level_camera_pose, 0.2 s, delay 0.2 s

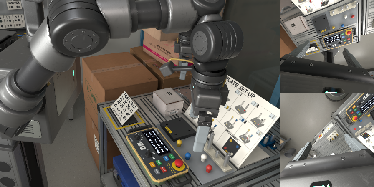R 151 382 473, 0 100 0, 10 0 100, 110. L 201 486 975, 0 100 0, -10 0 -100, 110. Base. Camera 862, 3 53 85, 100 -6 0
R538595368500600500510500600110 L550622494500600500490500400110 B500500500

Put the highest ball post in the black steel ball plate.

R538595369500600500510500600110 L550621494500600500490500400110 B500500642
